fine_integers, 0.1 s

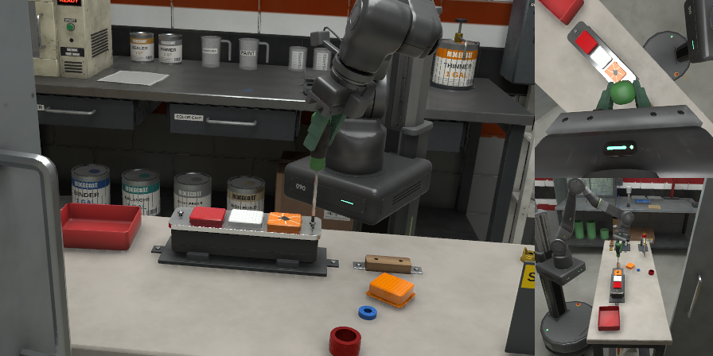R 463 156 235, -4 -39 -92, -99 11 0, 32. Base. Camera 1318 695 546, -75 -56 -36, -62 79 5
46341,15552,23531,18804,-20944,3923,3237,0,0,0

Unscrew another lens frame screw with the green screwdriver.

46190,15498,23302,23245,-16759,4715,0,0,7,-1
